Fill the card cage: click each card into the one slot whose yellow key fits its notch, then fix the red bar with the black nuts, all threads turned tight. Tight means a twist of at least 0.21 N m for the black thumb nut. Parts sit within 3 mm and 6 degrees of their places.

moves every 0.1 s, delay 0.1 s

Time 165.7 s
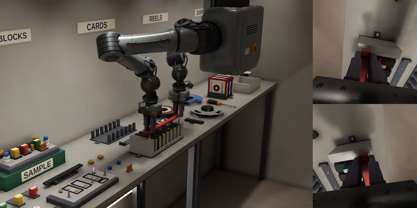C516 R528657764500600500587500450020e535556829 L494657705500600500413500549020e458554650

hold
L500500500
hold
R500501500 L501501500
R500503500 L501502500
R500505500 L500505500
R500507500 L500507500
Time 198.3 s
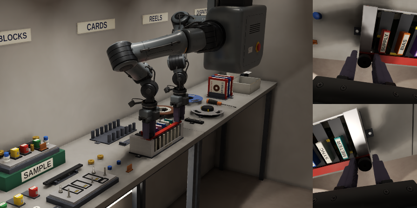C516 R529663765501600500547500588034e530546822 L493663704500600500546500589034e470562642

R500500500499444500500e499495497 L500501500500442500500e501503500
R500500501500443500500e500498500 L500500500500442500500
R500500500500443500500e500502500 L500500500501442500500
R500500499499443500500 L500500500500442500500
R500500500499444500500e500500501 L500500500500443500500e500501500
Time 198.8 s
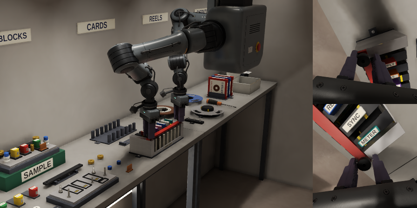C516 R529663765500600500444500583034e529543820 L493663704500600501441499581034e471563640

R499500501500443500500e500501500 L500500501500442500500
R500500500500443500500e500503500 L500500500500442500500
R500500499499444500500e500498500 L500500500500442500500
R500500500499444500500e500499500 L500500500501442500500
R500500500500443501500 L500500500501442500500
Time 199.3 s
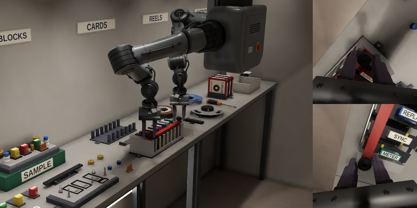C516 R529663765501600500401501489034e529542820 L493663704499600500401499483034e471564640

R500500500500443500500 L500500499500442499500
R500500500500447500466 L500500500500447499466
R499500500500468500500 L500500500500467500500
R501500501500489500500
R500500500 L500500500500498500500
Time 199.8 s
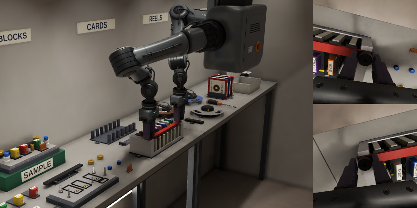C516 R528663765500600500449500414033e528538815 L493663704500600500456500410034e472566639

hold
hold
R500500500500505500500 L500500501500505500500
R500500500500525500500 L500500501500525500500e498498502
R500500500500547500500 L500500501500547500500
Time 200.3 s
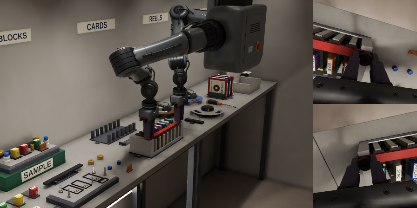C516 R528663765500600500448500414026e528538815 L493663704500600500455500410027e472566639

R500500500500557500500 L500501500500556500500e498496502
R500500500500558500500 L500501500500558500500
R500500500500558500500 L499501500500559500500
R500500500500558500500 L499501500500559501500
R500500500500558500500 L498501499500558501500e499496503
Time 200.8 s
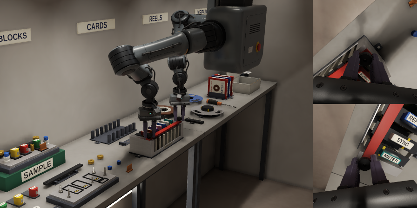C516 R529663765500600500401500488026e530547823 L493663704500600500402500480027e471565640

R500500500500559500500 L498501499500558501500
R500500500501559500500e505515508 L497501500500558501500
R499500500501558499500 L497501500500558501500
R499500500500558499500 L496501500500558501500
R499500500500558500500e505513505 L496501501500559501500e498497503
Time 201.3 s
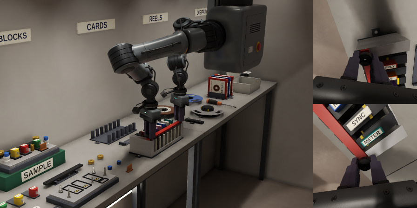C516 R529663765501600500456501590026e534556828 L494663704501600500448500586027e471563641

R499500500501558500500 L496501501500559501500e497495503
R499500501501559500500 L496501502501558501500e498495502
R499500501501559500500 L496501502501558501500
R499500501500558499500 L496501503501558501500
R499500501500558499500e500501499 L496501503501558501500
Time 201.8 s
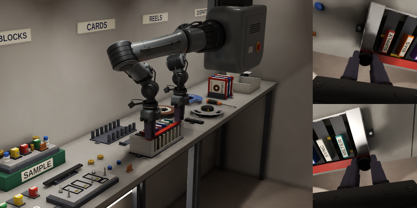C516 R529663765500600500562500579026e537564831 L494663703501600500555500584027e470561642

R499500501501558499500 L496501504501558501500
R500500501501559499500e498497497 L497501504501559501500e497496504
R500500501500559499500e498497498 L497501504501558501500e498495504
R500500501500558499500e501502500 L498501504501558500500e498496503
R500500501500558499500e499499499 L499501504501558500500e499497503
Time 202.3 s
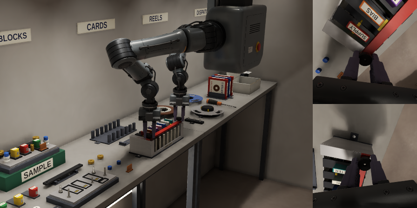C516 R529663765500600500598500479026e537564832 L494663703500600499599500487027e469559643

R500500501500559499500 L499501504501559500500e499497503
R500500501500559499500 L500501504501559500500e499497503
R500500501500559499500e501502501 L500501504501558500500e499497503
R500500501500554499500e499497500 L500501503500554500500e498498503
R500500501500533500500 L501501503500534500500
